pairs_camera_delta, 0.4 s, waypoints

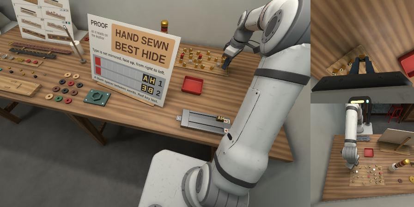R 377 -203 723, 0 56 83, -73 56 -38, 17. Base. Camera 541, 0 -56 -83

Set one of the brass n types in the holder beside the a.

position x=-60 y=+101 z=-94 rotation rx=-0.4 ry=-8.7 rz=-13.1 grip=-7
